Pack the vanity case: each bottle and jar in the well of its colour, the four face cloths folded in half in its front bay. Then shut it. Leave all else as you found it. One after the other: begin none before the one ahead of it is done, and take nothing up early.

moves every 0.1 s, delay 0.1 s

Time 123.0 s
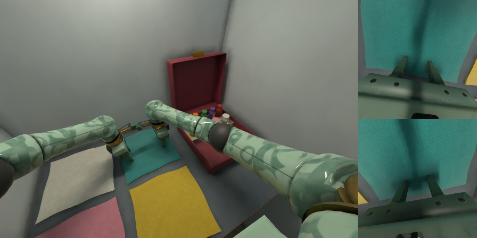C542 R479647361504600502452500588049e535587317 L442647340518598510548500412050e417563271

R500505500
hold
hold
R500504500500501500495 L500504500500500500494
L500503500
R500503500500500500493 L500503500500500500493
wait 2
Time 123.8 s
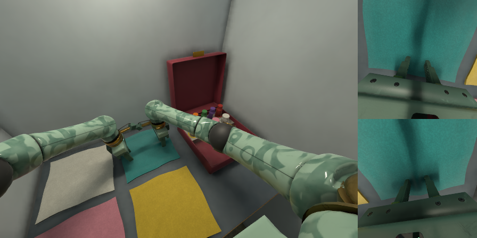C542 R479647361504600502453500588038e535587317 L442647339518598510548500412038e417562271

R500504500500500500494 L500503500500500500494
hold
hold
R500503500500500500493 L500503500500500500494
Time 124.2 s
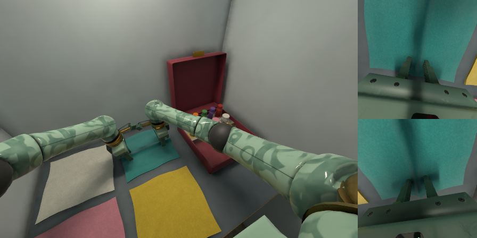C542 R479647361504600502453500588032e535587317 L442647340518598510548500412032e417562271

hold
hold
hold
R500504500500500500494 L500503500500500500493
hold
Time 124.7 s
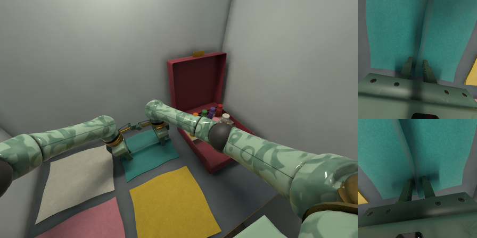C542 R479647361504600502452500588020e535587317 L442647339518598510548500412020e417562271

hold
hold
R501503500500501500493 L500503500500501500494
hold
hold
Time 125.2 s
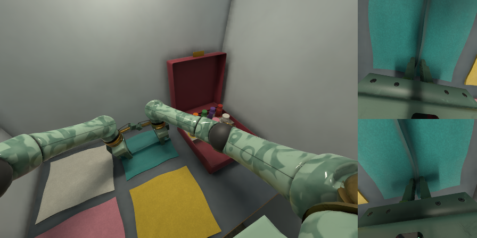C542 R479647361504600503453500588014e535587317 L442647339518598510547500412014e417562271

hold
R500504500500500500495 L500503500500500500494
hold
R500503500500500500497 L500503499
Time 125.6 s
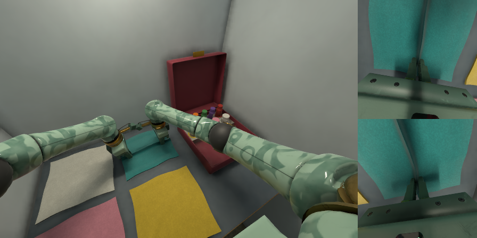C542 R479647361504600503453500588008e535587317 L442647340518598510547500412007e417562271

hold
R501504500500500500497 L500503499500500500497
hold
hold
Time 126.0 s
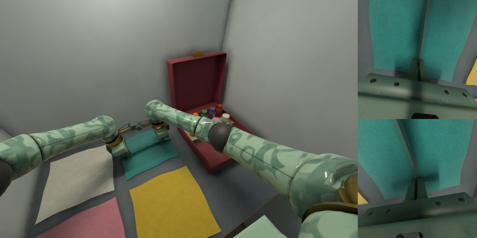C542 R479647361504600503453500588004e535587317 L442647340518598510547500412005e417562271

hold
L500503499499500500497
hold
hold
hold
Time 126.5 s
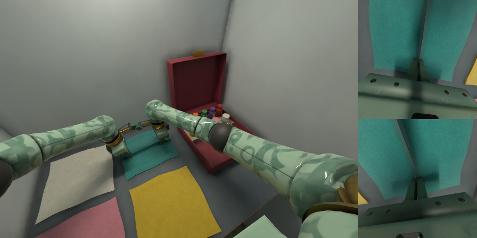C542 R479647361504600503453500588004e535588317 L442647340518598510547500412004e417562271

R501499500 L501499499
R502494500 L501493499
R503487500 L502487499
R503482500 L503482500501500501500
R503481500 L503481500
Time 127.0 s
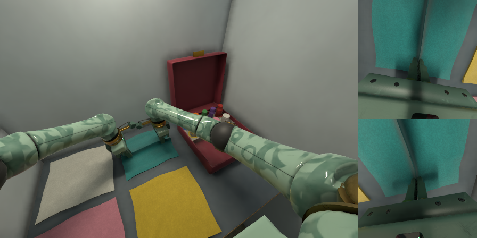C542 R480643361504600503453500588004e537586318 L442643339518598510547500412004e415558271

R504481500 L503481500
R503481500 L503481500
R503481500501500500500 L502481500
R503482500 L502481499e498482500
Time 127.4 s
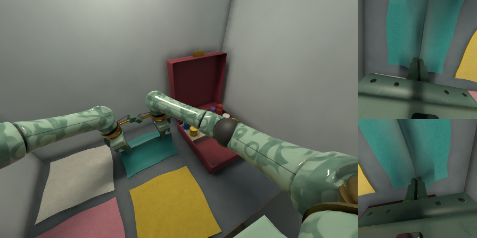C542 R481634361504600503453499588004e540584320 L444634340518598510547501412004e414552270

R503482500 L503481499
R504481500 L504481500
R504482500 L504482499
R505483500 L505482498501500500500
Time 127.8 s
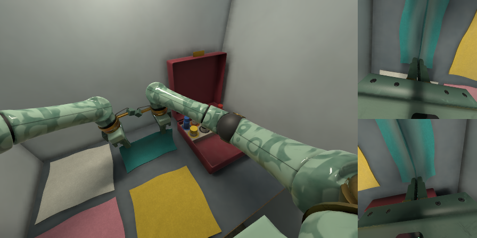C542 R483626361504600504453498588004e542581322 L445626340518598510547501412004e413546270

R506482499 L506482498
R508482499501499500500e508494504 L508481497500499501500
R510481499501498500500e510494504 L510481497500498501500
R512481498500498500500 L512481496501498500500
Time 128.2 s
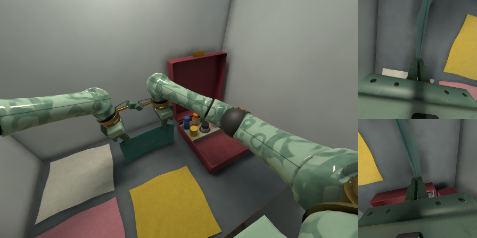C542 R486616361503600505451497587004e546578324 L449616339517598512549502413004e413539269

R513482498500498500500 L514482495501498500500
R514483497501498500500 L515483494501497501500
R515483497501498500500 L516484494500497501500e508480499
R515483497500497500500 L516484494500498500500
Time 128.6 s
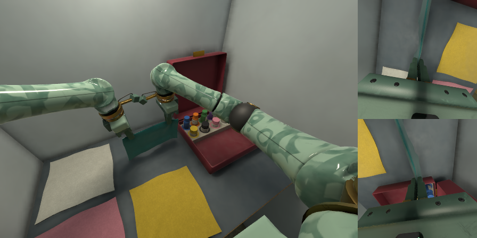C542 R491609360503600506449496586004e553574326 L454609337516598514551504414004e415531269

R515484497500497500500 L516483494501498500500
R515485498500497500500 L516484494501497501500
R514486498500498500500 L515485494
R511488498501498500500 L512488495500498500500
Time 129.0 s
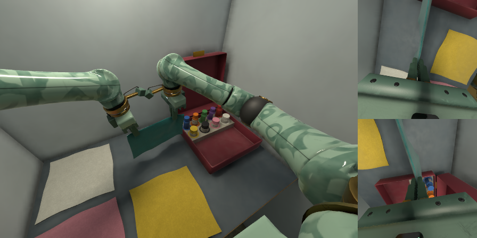C542 R497602359502600507446495584004e560569328 L461601335514598515554505416004e418525268

R508492499 L508492496
R504497499
hold
hold
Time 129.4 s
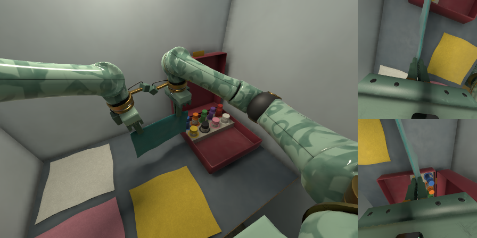C542 R500598359501600507445495583004e562567328 L464598334515598516555505417004e418523268

hold
L500500499
hold
hold
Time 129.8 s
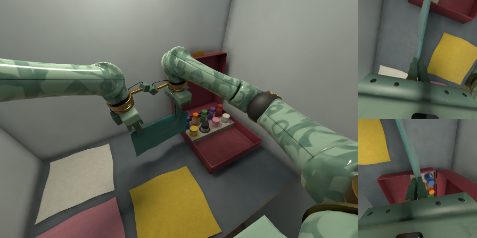C542 R500598359502600507445495583004e562567328 L464598334515598516555505417004e418523268

hold
hold
hold
hold
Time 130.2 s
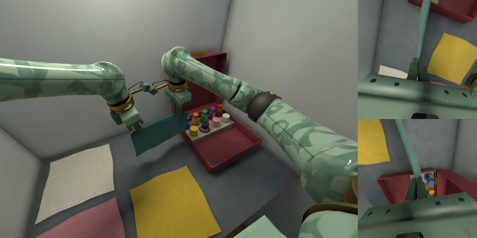C542 R500598359502600507445495583004e562567328 L464598334515598515555505417004e418523268

hold
hold
hold
hold
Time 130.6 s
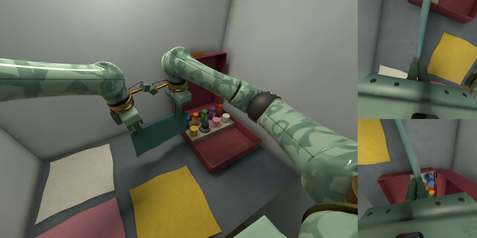C542 R500598359502600507445495583004e562567328 L464598334515598515555505417004e418523268

hold
hold
B500500496
B500500485
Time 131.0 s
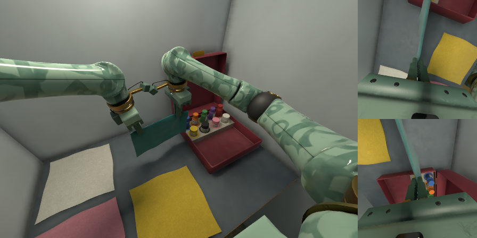C542 R500598359502600507445495583004e562567328 L464598334515598515555505417004e419523268

R501500500 B500500470
B500500455
B500500443
B500500435
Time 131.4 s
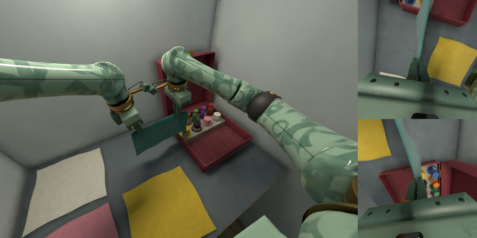C542 R500598359502600507445495583004e565567327 L464598334515598515556505417004e420523270

B500500431
B500500432
B500500437
B500500445
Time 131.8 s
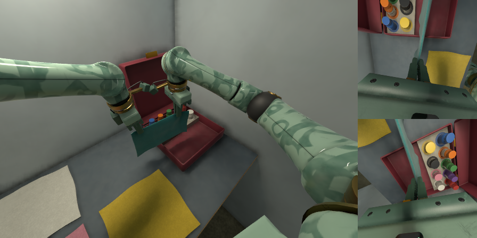C542 R500598359501600507444495583004e564567327 L464598334515598515556505417004e420523270

B500500457
B500500472
B500500488
hold
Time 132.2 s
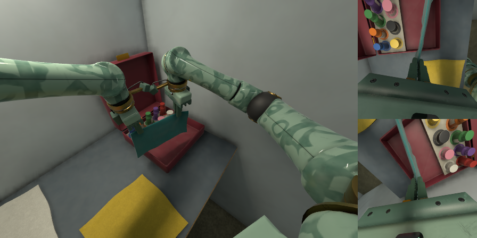C542 R500598359501600507444495583004e562567328 L464598334514598516556505417004e418523268

hold
R500501499500500500500
hold
hold
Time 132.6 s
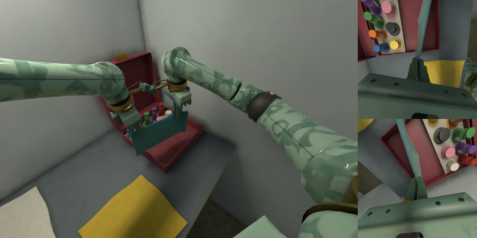C542 R500598359501600507444495583004e562567328 L464598334515598516556505417004e418523268

hold
hold
hold
hold
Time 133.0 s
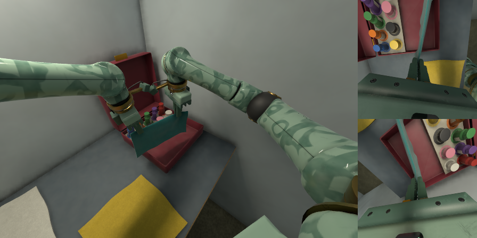C542 R500598359501600507444495583004e562567328 L464598334515598516556505417004e418523268

hold
hold
hold
hold
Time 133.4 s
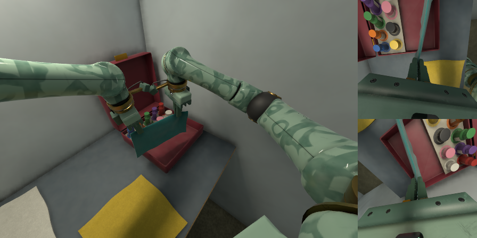C542 R500598359501600507444495583004e562567328 L464598334515598516556505417004e418523268

hold
hold
hold
hold
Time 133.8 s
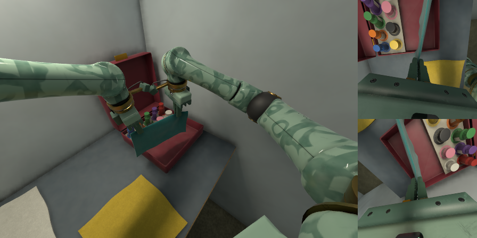C542 R500598359501600507444495583004e562567328 L464598334515598516556505417004e418523268

hold
R499500504501499500500 L500501502501499500500
R498501509502498500500 L500501506502497500500
R496501515503496500500 L500501510502496501500
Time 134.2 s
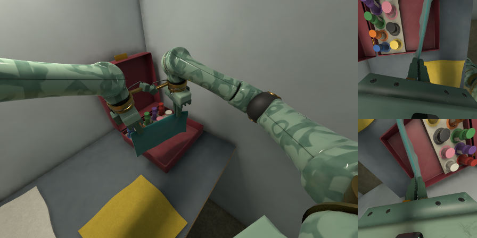C542 R499598360501600508443494582004e561568328 L464598335514598517557506418004e419523268

R494501519504495501500 L500501513503495501500
R493501521505494501500 L501501514504494501500
R493501522505493501500 L500501515504493501500
R493500523505493501500 L500501516504493501500
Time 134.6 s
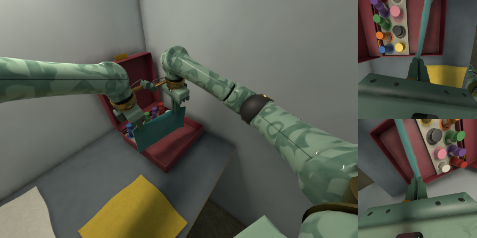C542 R497598368500599513437490577004e555570327 L464598340511597522563510423004e423524270

R493501523506493500500 L501501516505493501500
R493501522506493500500 L500501516505493501500
R492501522506493501500 L500500515505493502500e507505504
R492500522506493501500 L500501514504493501500
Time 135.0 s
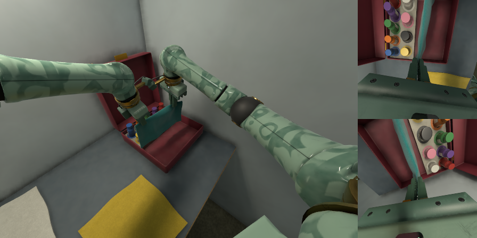C542 R494599378498598519429485569004e548571327 L464599348507596528571515431004e427526272

R493500520505493501500 L500502512504493501500
R495500515505494501500 L499502509504494501500
R496502510505495501500 L500503507504495501500
R497505509 L500506506503497501500
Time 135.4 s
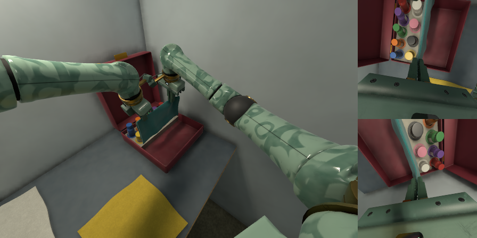C542 R491598385495597525423481561004e545570327 L464599352503594534577520439004e430527273

R498509509502499501500 L500509506
R498512506 L500511504501499501500e502511504
R499513502501499501500 L500512502e500511503
R499513500502499501500 L500513500501500501500e500510503
